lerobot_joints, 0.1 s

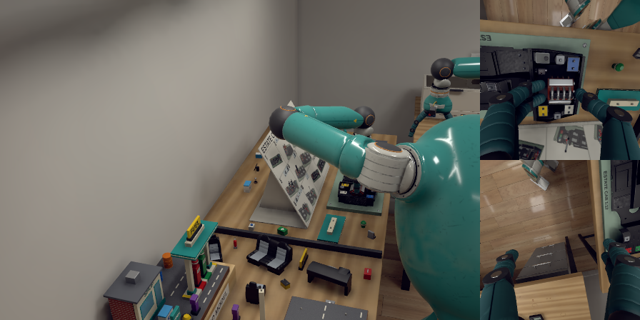R joints 94 93 -62 126 104 -90 23, 390 -291 969, 0 0 -100, 83 56 -1, 126, tips 0 -75 146, 12 74 147, -12 74 147. L joints 109 42 -85 112 -85 83 -134, 384 35 869, -7 7 -99, -70 71 10, 45, tips 0 31 145, 12 -30 146, -12 -30 146. Torso joints 429. Base. Camera -690 954 1688, 81 -37 -46, -44 -89 -6
{"right_j1.pos": 93.9, "right_j2.pos": 93.1, "right_j3.pos": -62.1, "right_j4.pos": 126.1, "right_j5.pos": 103.7, "right_j6.pos": -89.5, "right_j7.pos": 22.7, "right_grip.pos": 100, "right_thumb_x.pos": 0.0, "right_thumb_y.pos": -74.9, "right_thumb_z.pos": 145.6, "right_index_x.pos": 11.5, "right_index_y.pos": 73.7, "right_index_z.pos": 146.7, "right_middle_x.pos": -11.5, "right_middle_y.pos": 73.7, "right_middle_z.pos": 146.7, "left_j1.pos": 108.9, "left_j2.pos": 42.3, "left_j3.pos": -84.6, "left_j4.pos": 111.5, "left_j5.pos": -84.8, "left_j6.pos": 82.9, "left_j7.pos": -133.7, "left_grip.pos": 35, "left_thumb_x.pos": 0.0, "left_thumb_y.pos": 31.4, "left_thumb_z.pos": 145.3, "left_index_x.pos": 11.5, "left_index_y.pos": -30.4, "left_index_z.pos": 146.4, "left_middle_x.pos": -11.5, "left_middle_y.pos": -30.0, "left_middle_z.pos": 146.1, "t1.pos": 428.9, "forward.pos": 0.0, "left.pos": 0.0, "turn_left.pos": 0.0}

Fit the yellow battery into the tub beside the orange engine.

{"right_j1.pos": 93.9, "right_j2.pos": 93.1, "right_j3.pos": -62.1, "right_j4.pos": 126.2, "right_j5.pos": 103.7, "right_j6.pos": -89.5, "right_j7.pos": 22.7, "right_grip.pos": 100, "right_thumb_x.pos": 0.0, "right_thumb_y.pos": -74.9, "right_thumb_z.pos": 145.6, "right_index_x.pos": 11.5, "right_index_y.pos": 73.6, "right_index_z.pos": 146.8, "right_middle_x.pos": -11.5, "right_middle_y.pos": 73.6, "right_middle_z.pos": 146.8, "left_j1.pos": 110.0, "left_j2.pos": 42.8, "left_j3.pos": -83.6, "left_j4.pos": 111.8, "left_j5.pos": -83.2, "left_j6.pos": 83.9, "left_j7.pos": -133.8, "left_grip.pos": 35, "left_thumb_x.pos": 0.0, "left_thumb_y.pos": 31.4, "left_thumb_z.pos": 145.4, "left_index_x.pos": 11.5, "left_index_y.pos": -30.4, "left_index_z.pos": 147.0, "left_middle_x.pos": -11.5, "left_middle_y.pos": -30.2, "left_middle_z.pos": 146.0, "t1.pos": 428.9, "forward.pos": 0.0, "left.pos": 0.0, "turn_left.pos": 0.0}
